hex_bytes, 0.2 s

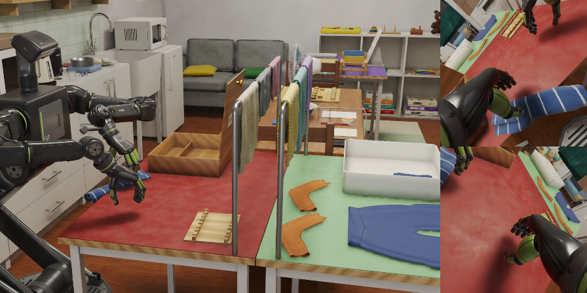R -307 693 1633, 0 100 0, 89 0 46, 50, tips 15 14 125, 21 79 126, 4 80 125, -12 80 122, -27 82 109. L -359 684 1870, 1 100 -1, -87 2 50, 56, tips 14 -11 125, 21 -83 126, 4 -82 125, -13 -83 121, -28 -86 110. Base. Camera 1527, 0 30 95, 100 1 0

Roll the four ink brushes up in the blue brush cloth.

80080080080080080079C80080080080080080080080080080080080080080080080F8377F880B81A87D56280181A8008007E18008007E57FD8007E48008057EF800800800800
